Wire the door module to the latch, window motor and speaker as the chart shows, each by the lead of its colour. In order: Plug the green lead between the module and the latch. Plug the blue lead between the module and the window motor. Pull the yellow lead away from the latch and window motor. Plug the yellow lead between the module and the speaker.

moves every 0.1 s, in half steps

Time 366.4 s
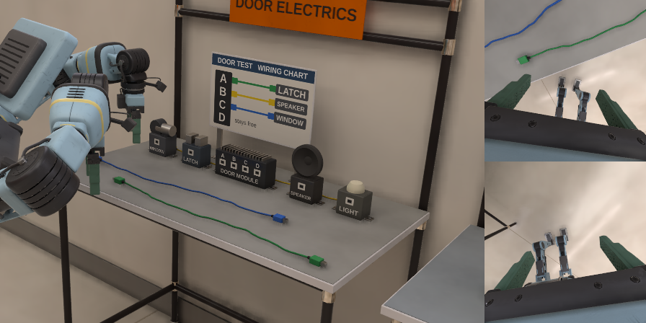C518 R422624578501600500531500405110e418595504 L428627677500600500530500404110e363590717

hold
B502500504
B509501515
B517501530
B526502544
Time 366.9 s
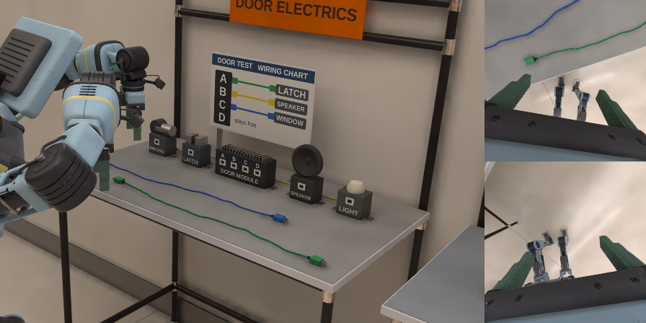C518 R427624585501600500536500407110e425595510 L427627685500600500535500406110e361590721

B533503556
B538504565
B541505571
B543505574
B542505573
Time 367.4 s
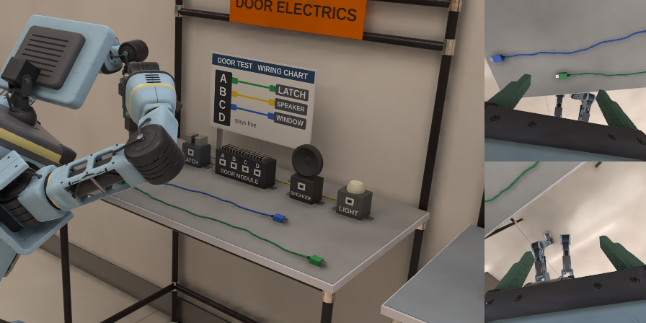C518 R445624624500600500559500419110e461595548 L420627721500600500558500418110e348590737

B539504569
B535504561
B530503551
B523502539
B514501525
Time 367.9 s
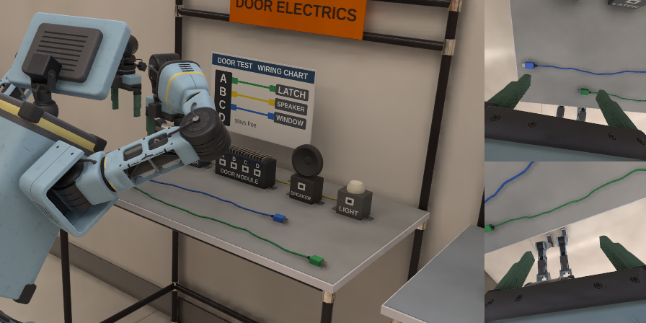C518 R452624656500600500573500432110e484595588 L409628746500600499572500431110e334590749

B506500511
hold
hold
hold
hold
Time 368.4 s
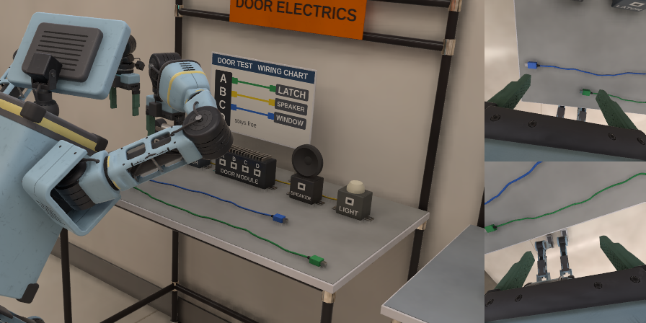C518 R452624657500600500574500432110e486595591 L408627746500600500573500432110e333590750

hold
hold
hold
E491501
E468503
E435506
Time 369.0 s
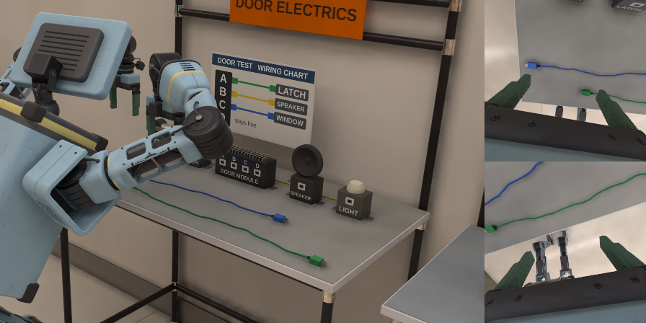C518 R452624657500600500574500432110e486595592 L408627747500600500573500432110e333590750

E405508
E390510
E395509
E420507
hold
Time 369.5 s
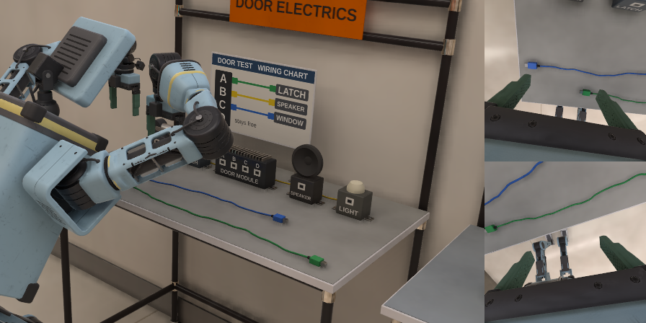C518 R452624657500600500574500432110e486595592 L408627747500600500573500432110e333590750

hold
hold
hold
hold
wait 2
R513504491501506498460 L500504496502494501460
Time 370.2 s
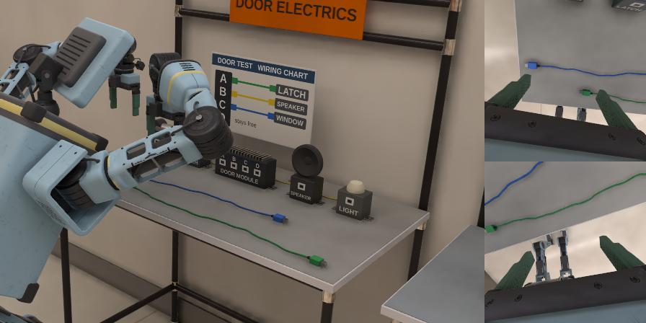C518 R452624657500600500574500432110e486595592 L408627747500600500573500432110e333590750

R528510482499512497460 L499510490503488499460
R551518466500520496460 L501516479506478499460
R567524455500526493460 L502522475507470500460
R580528447501532491465e503534428 L502526471509464501465
R583530444501534491500e499536431 L502526471509462501500
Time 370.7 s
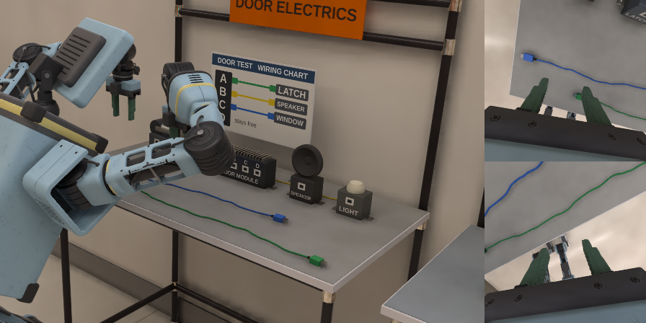C518 R467629648506600500559497419049e487602579 L408632741499600505586503449048e333589749

R583530444501534491500e497538431 L501526469509462501500
R583532444499534490500 L501526469509464501500e514504500
R583530444499534490500 L501528469509464501500e519508500
R583530444499534490500 L502528471507462500500
R585530443501534491500 L501526469507462500500
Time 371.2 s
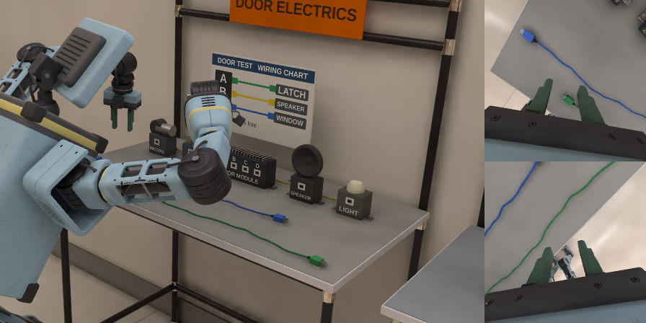C518 R489637633513599498530494405042e486612562 L408639733495599512598507482042e336588748

R585528443501534491500 L499526468509464501500e523500494
R583530444499534490500 L501526469509464501500e527510498
R583530444499534490500 L501526469510462499500
R583530444499536490500 L501528469510462499500
R585528443499536490500 L502526468509464501500
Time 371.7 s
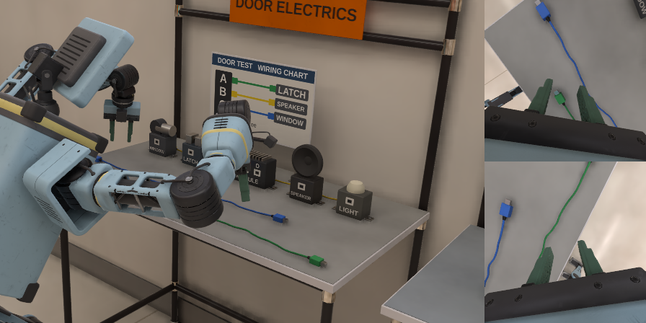C518 R512645618519598493497493400042e482620552 L408647725490598519598507517042e343588746

R583528444502534489500 L499526468507464500500
R583528444502534489500 L499526468507462500500
R583528444499534490500 L499526468509462501500
R583528444499534490500 L502526468509464501500
R583530444500534488500 L502526468509464501500e534510488
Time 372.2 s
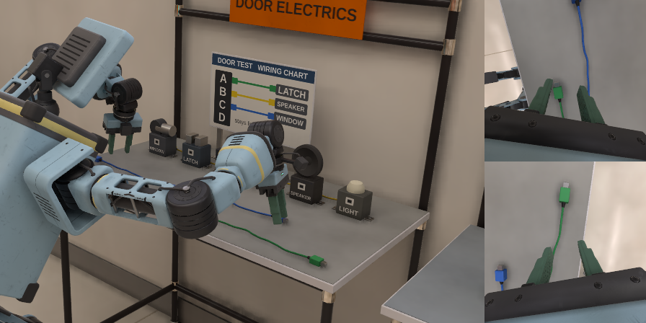C518 R534653602524596486466495406042e481625548 L408654716482596522586505550042e351587741

R583530444500534488500 L499528468509462501500e534516491
R580528447502532489500 L499526468507464500500
R575524451501530491500 L500524471507466500500
R557518463500524493500 L501518477507474500500
R538512477500514493500 L500512486504484500500
